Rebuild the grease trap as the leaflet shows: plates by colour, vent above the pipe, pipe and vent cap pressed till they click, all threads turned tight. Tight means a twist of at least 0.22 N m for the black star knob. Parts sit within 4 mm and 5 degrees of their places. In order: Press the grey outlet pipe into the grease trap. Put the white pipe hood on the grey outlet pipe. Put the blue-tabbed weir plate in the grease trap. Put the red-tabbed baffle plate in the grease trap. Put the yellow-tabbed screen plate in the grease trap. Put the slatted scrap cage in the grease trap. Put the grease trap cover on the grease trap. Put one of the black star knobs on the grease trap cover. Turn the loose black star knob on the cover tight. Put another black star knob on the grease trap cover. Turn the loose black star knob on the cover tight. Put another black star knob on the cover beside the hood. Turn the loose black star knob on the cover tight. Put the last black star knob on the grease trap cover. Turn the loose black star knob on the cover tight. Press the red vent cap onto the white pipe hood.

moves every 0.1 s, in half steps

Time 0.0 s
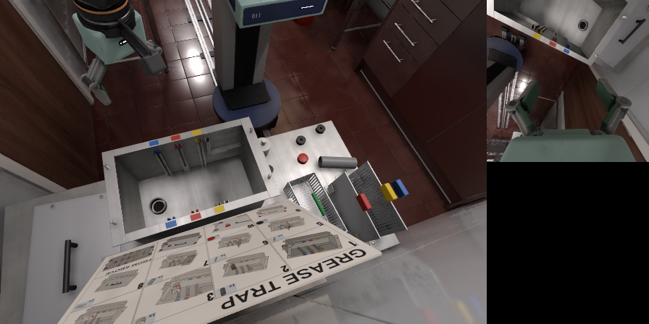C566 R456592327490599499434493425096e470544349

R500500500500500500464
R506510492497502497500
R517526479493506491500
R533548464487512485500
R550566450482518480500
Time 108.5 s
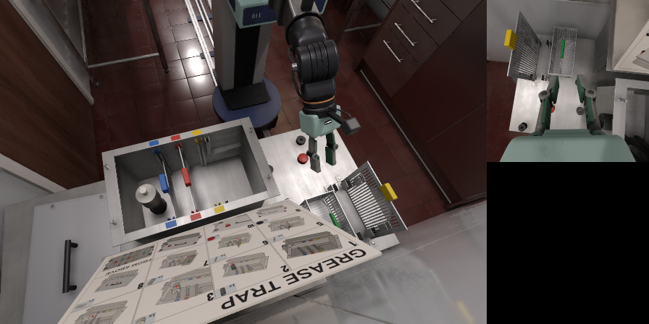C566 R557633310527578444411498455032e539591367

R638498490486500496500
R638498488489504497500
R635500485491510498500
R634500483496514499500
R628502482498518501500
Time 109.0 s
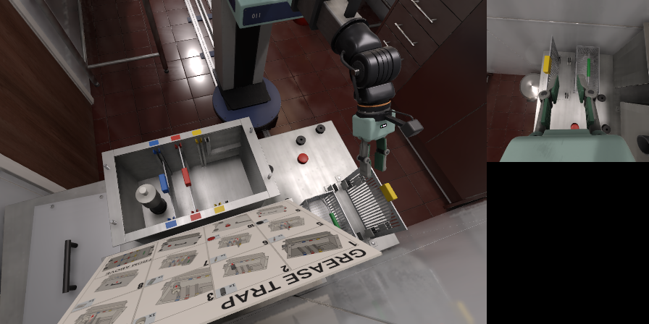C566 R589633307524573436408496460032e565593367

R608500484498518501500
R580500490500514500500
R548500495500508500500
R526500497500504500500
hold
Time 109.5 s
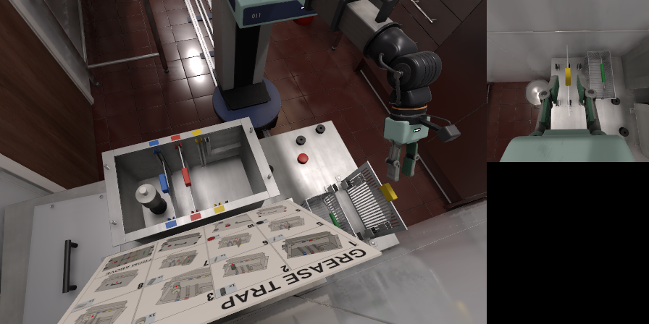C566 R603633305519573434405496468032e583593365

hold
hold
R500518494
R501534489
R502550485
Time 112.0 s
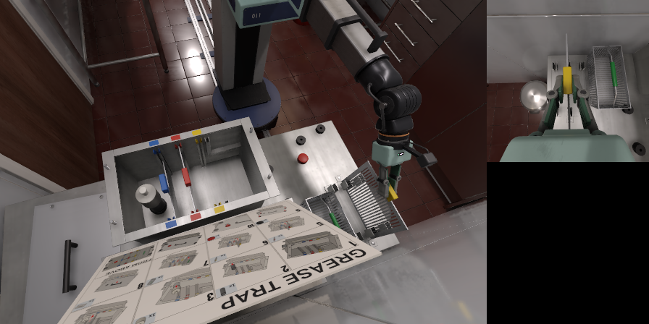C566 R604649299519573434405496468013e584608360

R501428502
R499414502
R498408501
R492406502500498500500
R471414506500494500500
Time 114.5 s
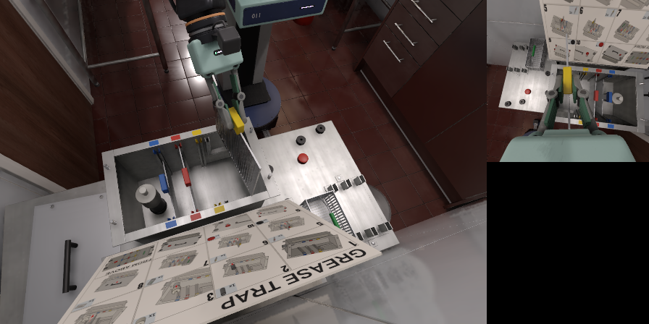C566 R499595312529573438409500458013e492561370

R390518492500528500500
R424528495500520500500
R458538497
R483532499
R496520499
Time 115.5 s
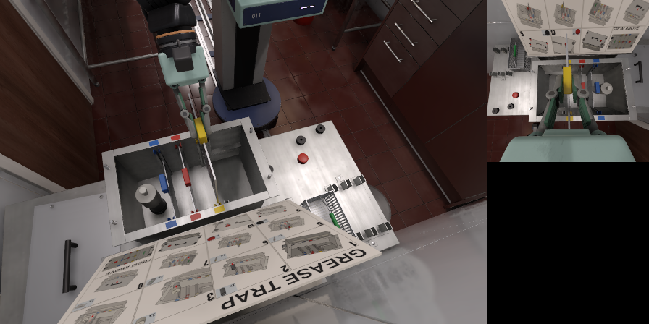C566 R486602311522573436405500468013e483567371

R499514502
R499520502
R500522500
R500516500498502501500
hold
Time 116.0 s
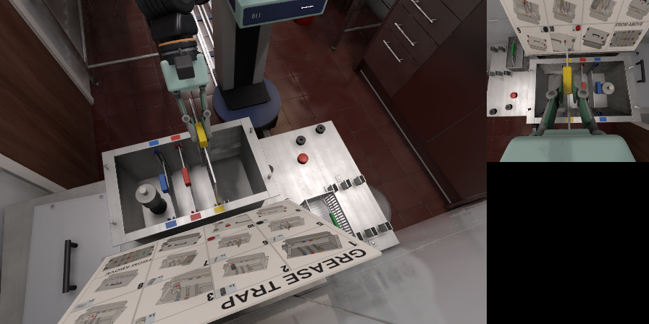C566 R486606311522573435405500468013e483570371

hold
hold
hold
R500520500
R500542500
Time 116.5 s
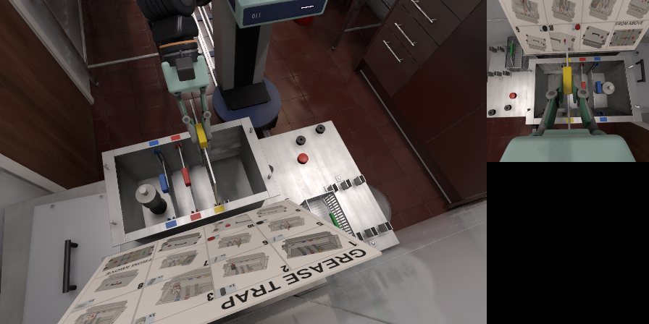C566 R486606312521573435405500469013e483571371

R500564500
R501576502
R501582502
R501584502
R500584500
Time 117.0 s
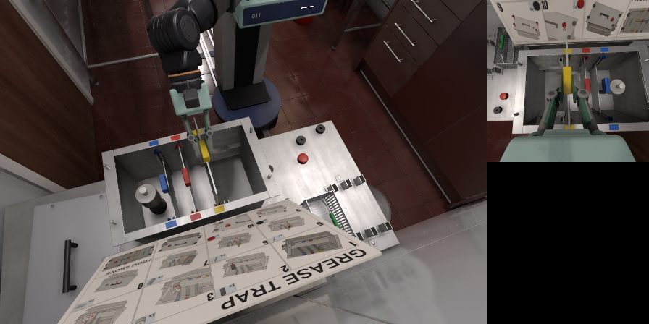C566 R486625311521573435405500468013e483585372

R500586500
R500586500
R498584501
R499578502
R501572502
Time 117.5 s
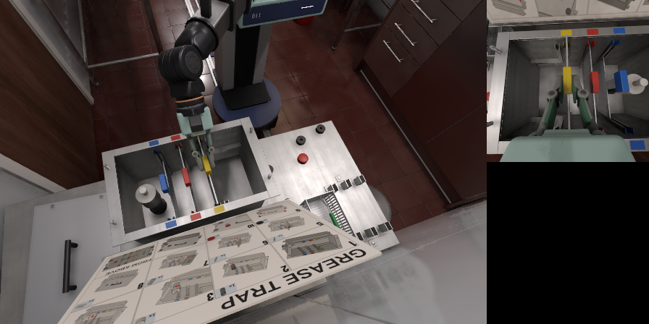C566 R486643311522572435405500468013e483601372

R501556502
R500542500
R500526500
R500516500
hold
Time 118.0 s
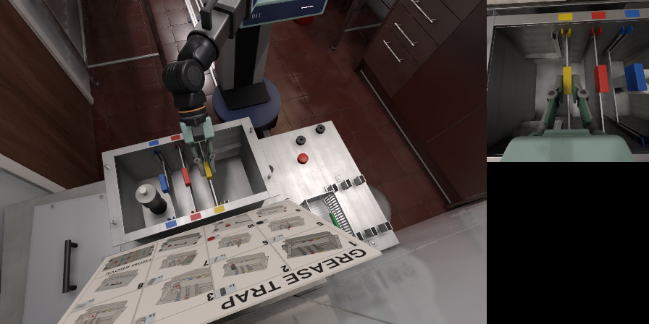C566 R486651311521573435405500469013e483608372

R500504500500500500519
hold
hold
hold
hold
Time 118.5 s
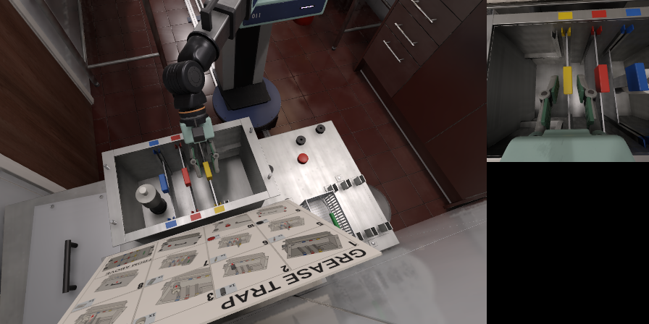C566 R486651311521573435405500469032e483609372

hold
hold
hold
R498480507
R499456513
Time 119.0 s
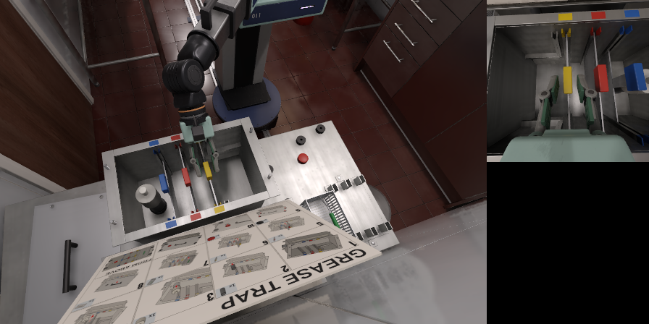C566 R486650312521573435405500469032e483608372

R512430520
R533420522499502502500
R568436518497504503500
R599464513495504505500
R618486506495502505500
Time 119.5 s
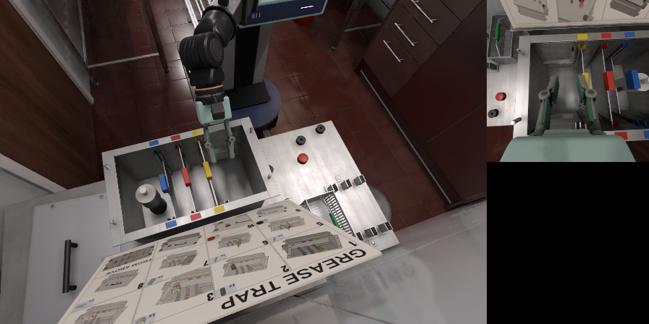C566 R496637316519572434405497470032e493597377

R627496501495500505500
R629498499495496504500
R630498498493492504500
R629500493492486502500
R627502487494484502500
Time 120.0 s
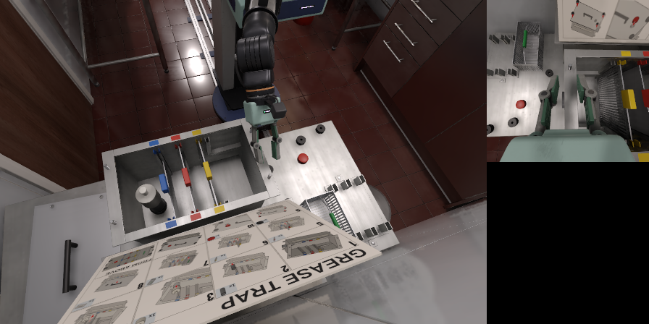C566 R527636315519570431406492466032e516598379

R624510475
R621518464499492498500
R612530449
R605538439503500495500
R597546433504504493500
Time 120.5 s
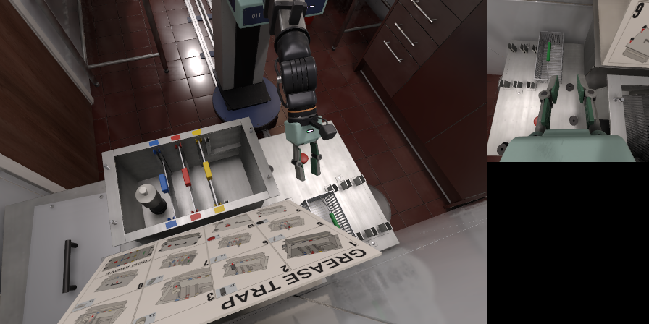C566 R552642305523570432408494462032e535602371

R594548428504506493500
R592548428504508493500
R586546430505508495500
R571538442503506495500
R553528458503504495500
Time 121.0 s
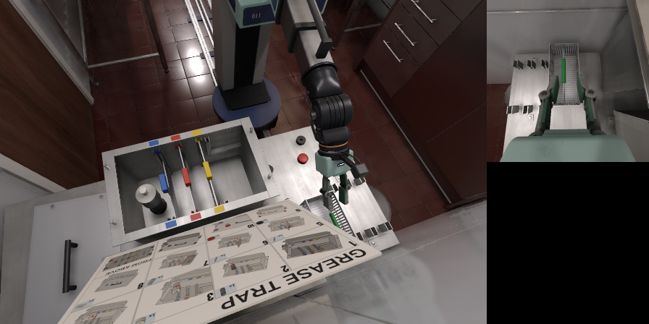C566 R570652291522571433405499467032e552610355

R533516476
R517508487
hold
hold
hold
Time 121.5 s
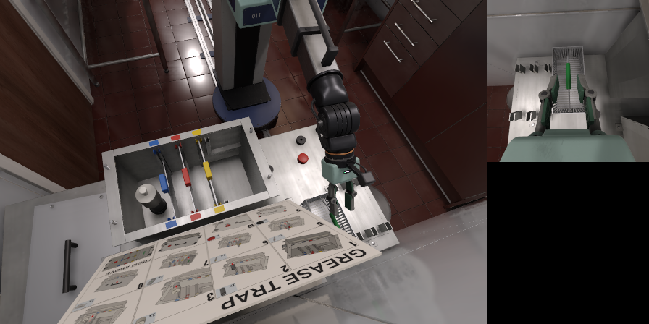C566 R573653288523571433405500468032e556612351

R501516496
R504534491
R504550486
R506556484
R506556484
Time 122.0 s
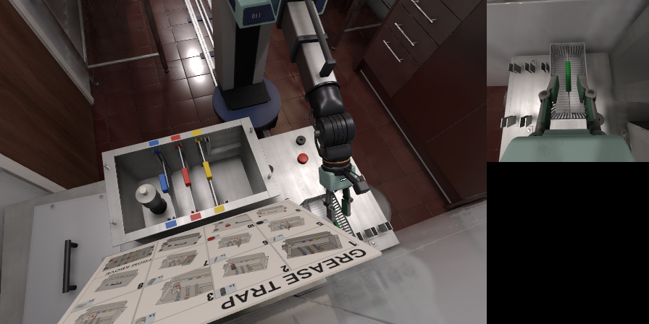C566 R574662286523571433405500468032e556618349

R504556486
R505548488
R504540491
R502526493
R501516496
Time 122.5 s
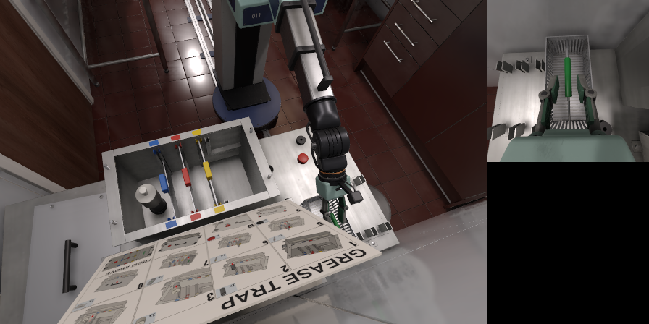C566 R575671284523571433405500468032e557627346

hold
hold
R500500500500500500468
hold
hold
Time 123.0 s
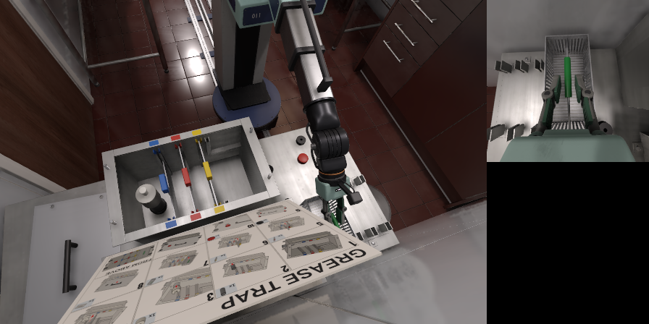C566 R575671284523571433405500468025e557627346

hold
hold
hold
hold
hold
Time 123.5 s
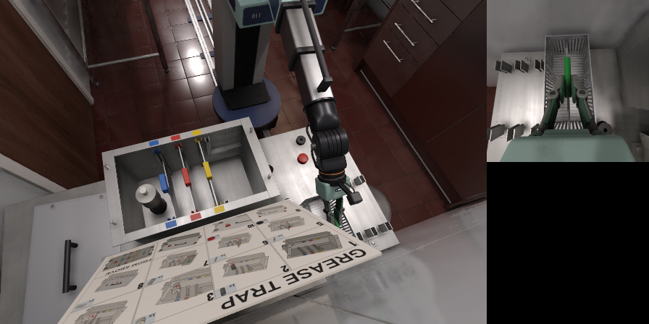C566 R575671284523571433405500468011e557627346

R500476500
R499450502
R491420511
R480400524
R466392543
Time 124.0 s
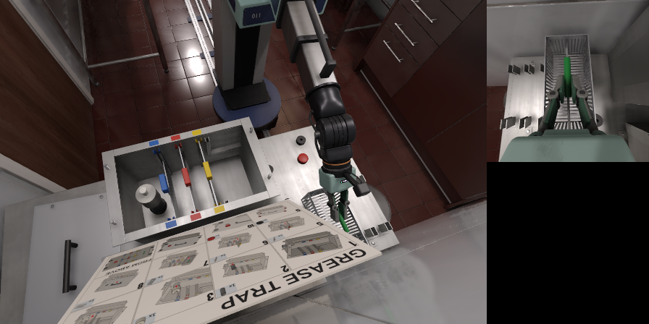C566 R573658286523571433405500468011e556617348

R456390558498498501500
R450390566
R448390567
R448390567500498500500
R446392567
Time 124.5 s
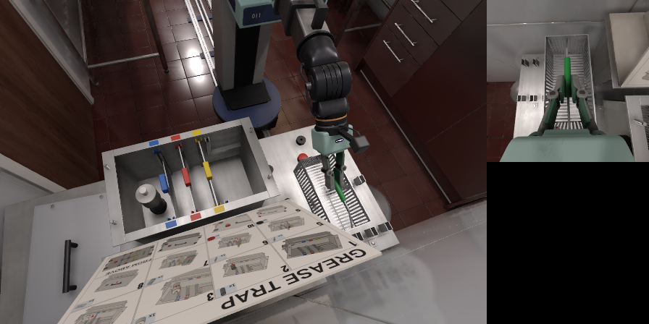C566 R563636299523571433406500467011e546597362

R449392569
R447392569498498501500
R446392567
R443392564498496499500
R433396548499494498500
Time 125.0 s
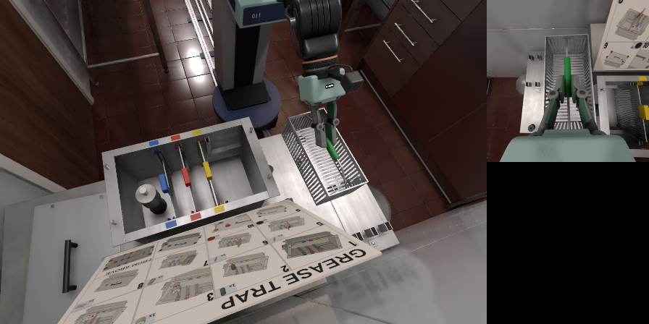C566 R550610315525571434406500465011e536577376

R417404530500490500500
R399420502500488500500
R387444482500488500500
R378484480
R377522491498502501500
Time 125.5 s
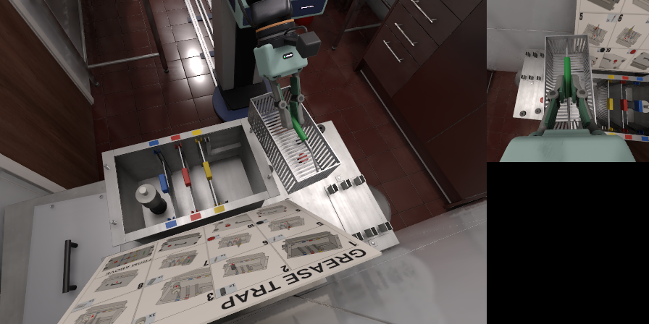C566 R527598315530571436409500458011e515565375

R384558508498510501500
R395578519498514501500
R411586523500516500500
R427584521501514502500
R450572514501510502500
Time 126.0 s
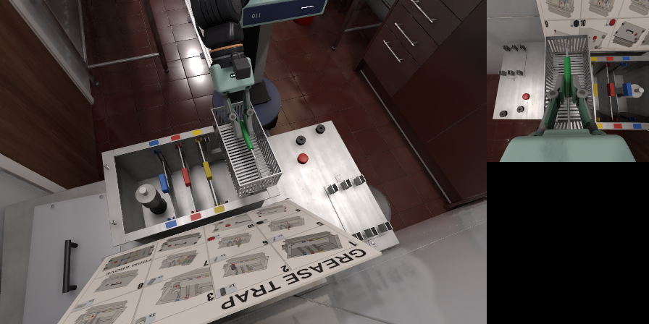C566 R506614318524570433406500467011e500578380

R473558508
R488538503
R496522501
hold
hold
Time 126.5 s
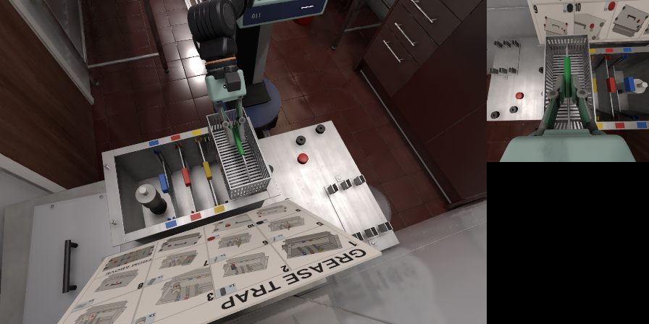C566 R504621319522570433405500468011e498585381

hold
R501506502
R501514502501500498500
R501520502
R499522502
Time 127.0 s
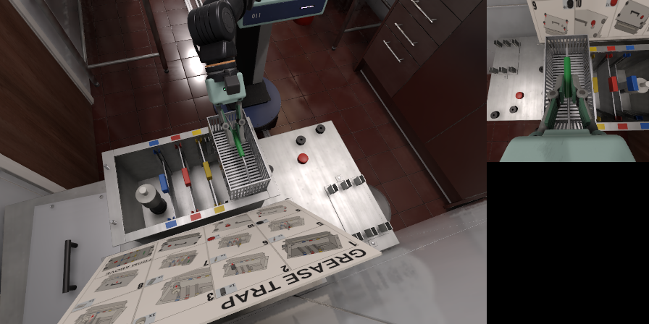C566 R504624319523571433405501468011e498587381

R499516502
hold
R500502500
hold
hold
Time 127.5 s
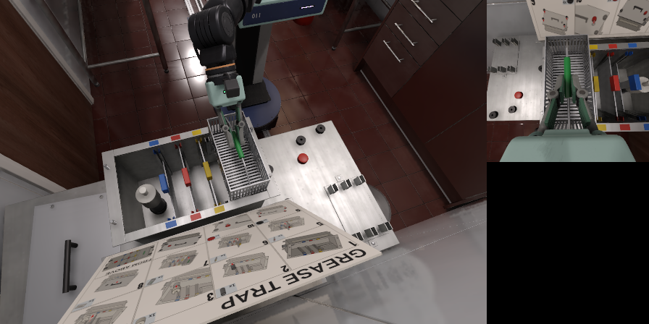C566 R504625319523571433405501468011e497588381

R500520500
R500542500
R500566500
R501578502
R501580502
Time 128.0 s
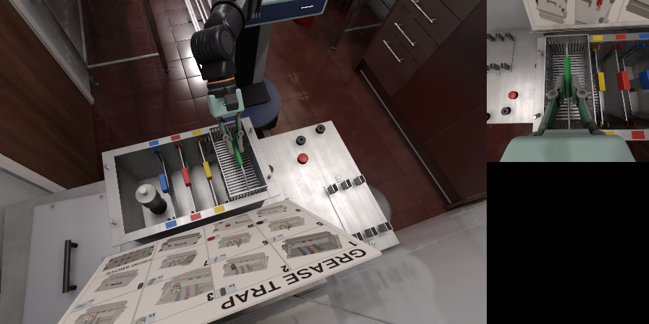C566 R504637319523570433405501468011e498597381

R501576502
R498562501
R498546501
R500528500
R500516500
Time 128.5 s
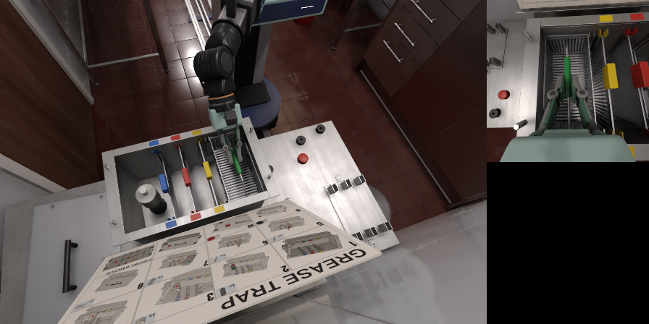C566 R504648319523571433405501468011e497607381

R501508502
R500504500500500500523
hold
R500502500
hold
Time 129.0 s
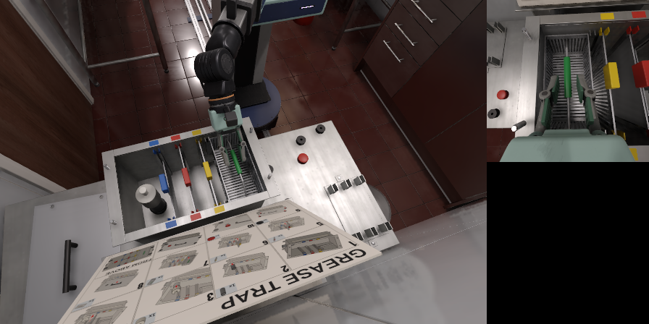C566 R504649319523571433405500468031e498608381

hold
hold
hold
hold
R498480507
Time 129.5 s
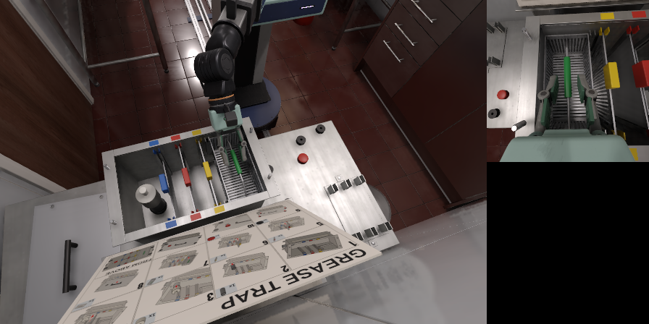C566 R504649319523571433405501468034e498608381

R493456510
R476430509499500502500
R454420499497500505500
R425442478494498508500
R403472457492498508500
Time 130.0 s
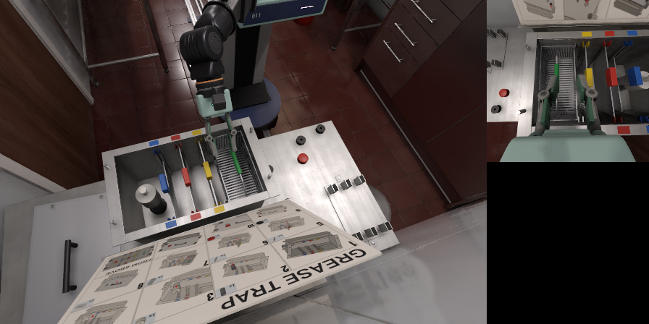C566 R495636319521570432405497468034e492598382

R388496442492498508500
R383504438494496508500
R381504438495494505500
R381502440499494504500
R382500442501492502500
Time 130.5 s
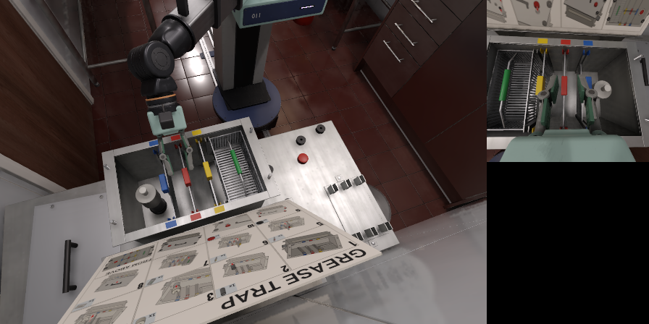C566 R469636305521569430407492464034e471598369

R382498442502490501500
R380498443504490501500
R380498443504490501500
R382498442504490501500
R382498442504490501500
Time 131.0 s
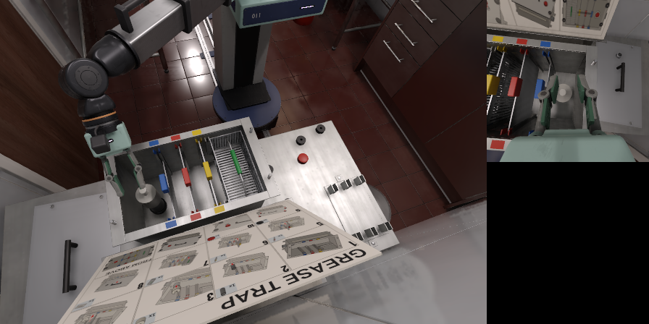C566 R443636293526571434410493457034e444597353

R382502442504492501500
R382508442504492501500
R384516441502496499500
R386524441
R388536442499504496500
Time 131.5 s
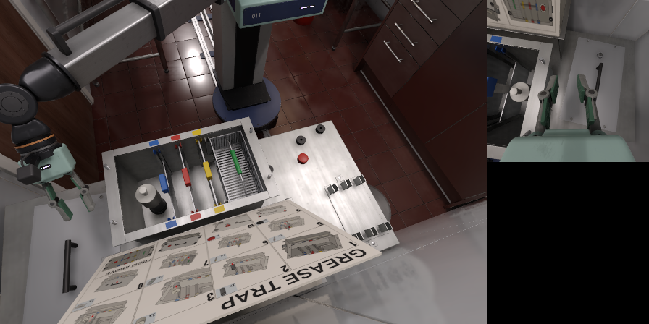C566 R418639280529572437412494453034e418598337

R394550441496508493500
R401566443493514491500
R412578446489520491500
R428592450487526489500
R440598457484528488500
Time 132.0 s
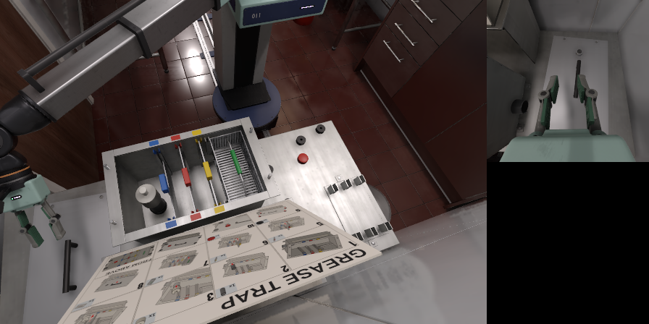C566 R398655267525565429406498465034e400613328

R458588468485526490500
R473568479488522493500
R487542489491514496500
R495522495496508499500
hold
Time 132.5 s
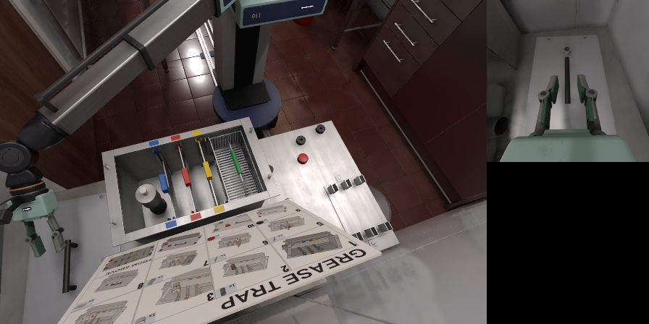C566 R393666264519559421403500477034e398630328

R499502498
hold
hold
hold
R506516498
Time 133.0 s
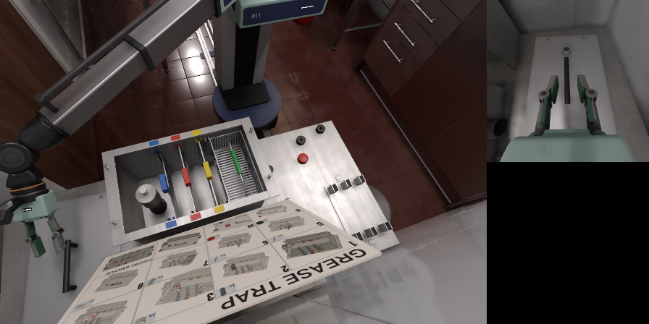C566 R393667263518559421403500477034e398630328

R509534495
R510548491
R506552486
R504552484
R503554482
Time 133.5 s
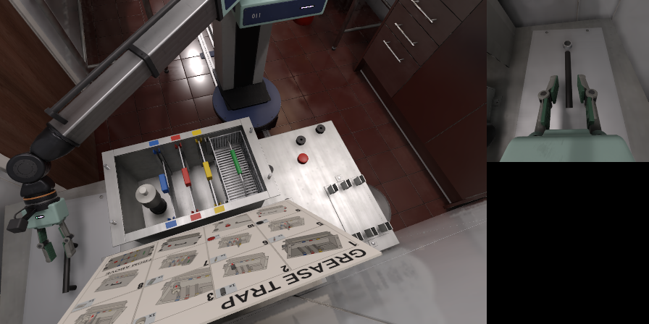C566 R395677261519559421403500477034e399638326

R504550484
R503542487
R502528491
R501518496
hold
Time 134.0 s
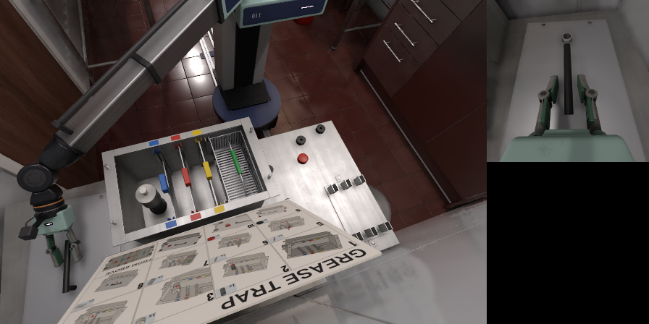C566 R395684259519559421403500477034e400646323

hold
R500500500500500500466
hold
hold
hold
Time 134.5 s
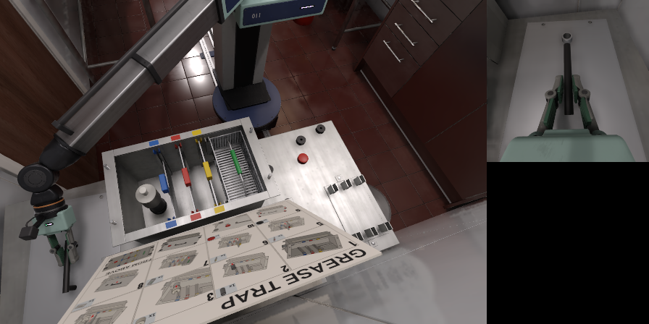C566 R395684259518559421403500477013e400646323

hold
hold
hold
hold
R502478499
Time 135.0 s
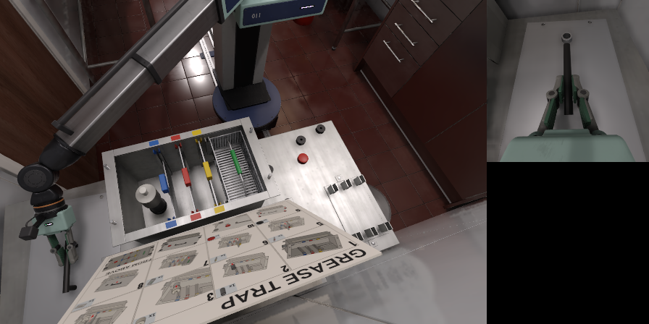C566 R395684259518559421403500477013e400646323

R500452500
R498416507
R493390519498504499500
R487374535498506499500
R484370546496508499500
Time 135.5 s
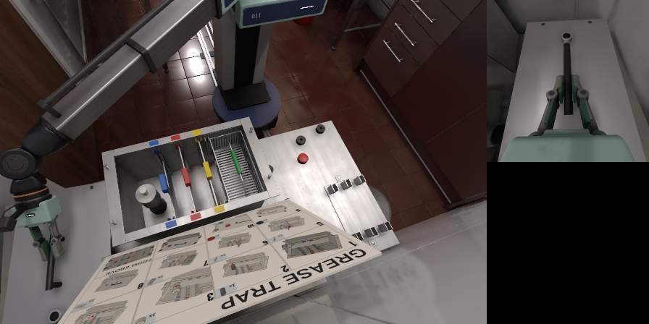C566 R394666262517560422402500479013e400631325

R482366553496508499500
R482370555496510499500
R482370555498510501500
R482370555498510501500
R487370556498512501500
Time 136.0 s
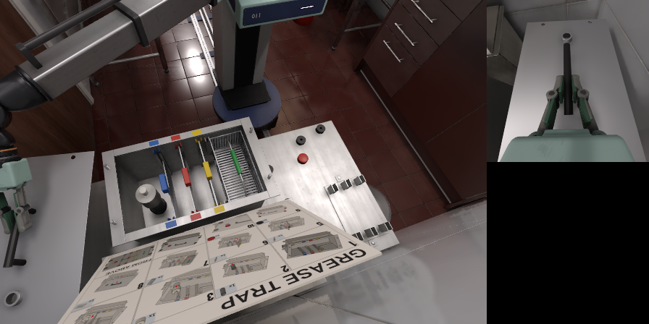C566 R390641272512559420401500486013e400606337

R494372558498514499500
R509376562498518499500
R525382566498524501500
R550396567496530501500
R575412566496536501500
